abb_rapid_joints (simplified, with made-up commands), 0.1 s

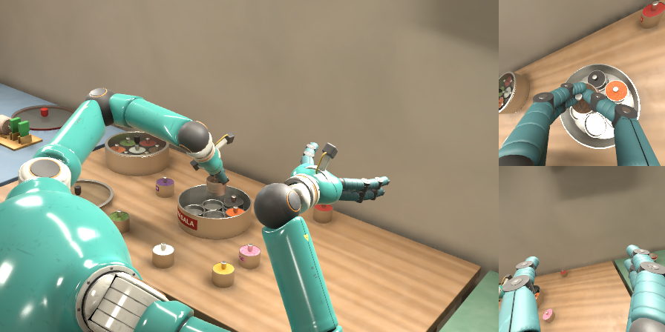R joints 70 67 23 133 65 -82 136, 496 -244 401, 92 40 -7, 37 -90 -22, 126, tips 0 -75 146, 12 74 147, -12 74 147. L joints 114 76 -71 124 -119 106 -21, 545 283 147, 56 44 -70, 15 -89 -43, 0, tips 0 9 145, 12 -2 144, -12 -13 147. Torso joints 388. Base. Camera -294 -1115 935, 50 75 -42, 85 -53 6
T_ROB_R: MoveAbsJ [70.4,66.8,22.7,133.3,65.1,-82.4,136.3], v10, fine, tool0;
T_ROB_R: g_MoveTo 126.1;
T_ROB_R: Set_thumb [0.0,-74.9,145.6];
T_ROB_R: Set_index [11.5,73.6,146.7];
T_ROB_R: Set_middle [-11.5,73.6,146.7];
T_ROB_L: MoveAbsJ [114.4,76.4,-71.0,124.4,-118.5,106.2,-21.4], v10, fine, tool0;
T_ROB_L: g_MoveTo 0.0;
T_ROB_L: Set_thumb [0.0,9.0,144.6];
T_ROB_L: Set_index [11.5,-1.6,144.3];
T_ROB_L: Set_middle [-11.5,-13.2,146.7];
Set_torso [388.1];
Set_base [0.0,0.0,0.0];

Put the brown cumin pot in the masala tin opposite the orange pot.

T_ROB_R: MoveAbsJ [70.5,66.9,22.7,133.3,65.1,-82.4,136.4], v10, fine, tool0;
T_ROB_L: MoveAbsJ [112.1,82.2,-70.3,127.7,-117.6,107.7,-18.4], v300, fine, tool0;
T_ROB_L: Set_thumb [0.0,2.7,141.8];
T_ROB_L: Set_index [11.5,-1.4,143.4];
T_ROB_L: Set_middle [-11.5,-4.3,143.6];
Set_base [-0.1,0.1,0.0];
